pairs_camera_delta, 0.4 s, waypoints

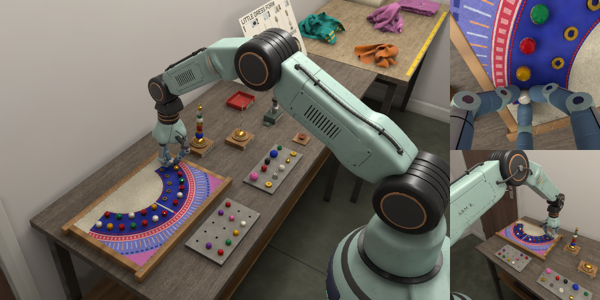R -162 31 1234, -4 78 62, -99 3 -10, 12, tips 0 -15 145, 12 7 145, -12 7 145. Base. Camera 1646, 5 -78 -62

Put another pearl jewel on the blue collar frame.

position x=+0 y=+1 z=+0 grip=+4 thumb thumb_x=+0 thumb_y=-2 thumb_z=+0 index index_x=+2 index_y=+1 index_z=+0 middle middle_x=-2 middle_y=+1 middle_z=+0 | base forward=+0 left=+0 turn_left=+0.0
